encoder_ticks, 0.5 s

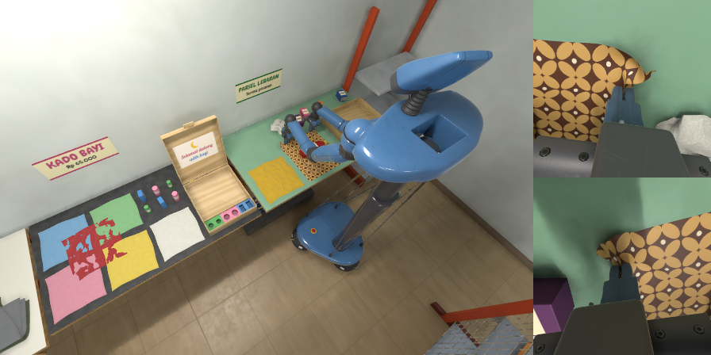R joints -13 32 62 0 -94 103, 609 -91 880, 0 0 -100, -100 0 0, 2. L joints -8 30 65 0 -95 98, 606 138 879, 0 0 -100, 100 -1 0, 2. Torso joints 745. Base. Camera -316 1004 2323, 43 -33 -84, -55 -84 5
1897,2412,2749,2048,983,3224,2,1952,2385,2791,2047,968,3163,2,745,0,0,2048

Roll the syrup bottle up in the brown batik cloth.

1884,2323,2994,2033,882,3234,5,1942,2303,3024,2036,871,3170,0,745,0,0,2048
